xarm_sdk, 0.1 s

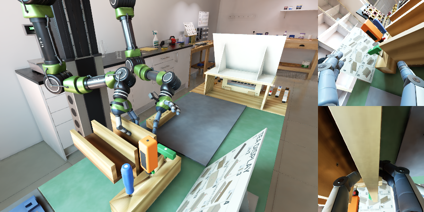R 473 -151 107, 42 -3 -91, 6 100 0, 8, tips 0 -11 144, 12 14 146, -12 14 146. L 598 -78 167, 61 -77 -19, -56 -25 -79, 126, tips 0 72 146, 12 -71 147, -12 -71 146. Base. Camera 932 -538 534, -55 70 -46, 79 61 -1
right.set_servo_cartesian([473.0, -150.6, 106.6, 180.0, 25.1, 176.3])
right.set_gripper_position(53)
right.move_thumb(0.0, -10.6, 144.2)
right.move_index(11.5, 14.4, 146.1)
right.move_middle(-11.5, 14.4, 146.0)
left.set_servo_cartesian([598.4, -77.8, 167.1, -103.5, -35.7, -133.8])
left.set_gripper_position(850)
left.move_thumb(0.0, 72.3, 145.6)
left.move_index(11.5, -71.3, 146.5)
left.move_middle(-11.5, -71.2, 146.4)
base.move(0.0, 0.0, 0.0)

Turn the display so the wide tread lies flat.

right.set_servo_cartesian([472.6, -150.8, 109.0, 180.2, 25.1, 176.3])
right.set_gripper_position(0)
right.move_thumb(0.0, 26.7, 115.8)
right.move_index(11.5, -20.7, 126.3)
right.move_middle(-11.5, -20.5, 126.2)
left.set_servo_cartesian([598.3, -77.7, 167.1, -103.5, -35.7, -133.8])
left.move_thumb(0.0, 71.6, 145.7)
left.move_index(11.5, -71.4, 146.7)
left.move_middle(-11.5, -71.4, 146.5)
